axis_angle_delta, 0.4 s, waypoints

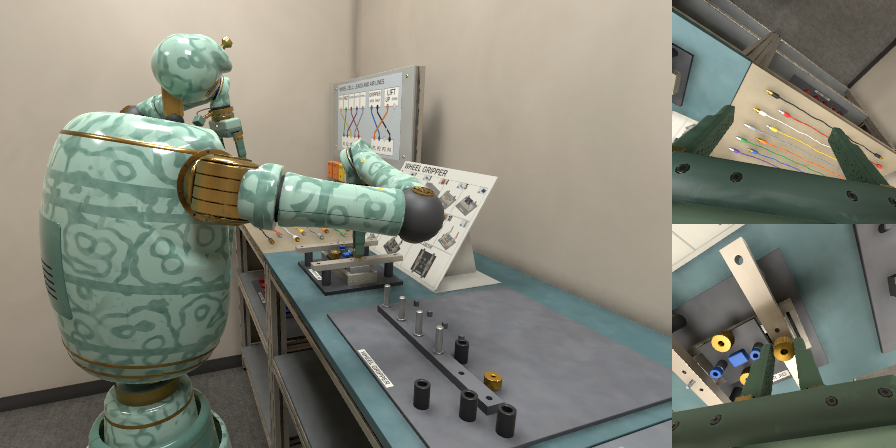R 455 -166 94, 0 0 -100, -55 -84 0, 24. L 378 299 273, 21 0 -98, -1 100 0, 110. Base. Camera -214 -864 388, 63 74 -24, 76 -65 0

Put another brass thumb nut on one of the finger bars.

right position: 0.0 0.0 -0.2; rotation: 0.00 0.00 -1.00 50.1; gripper: 0.0
left position: 0.0 0.0 0.0
base: 0.0 0.0 0.0
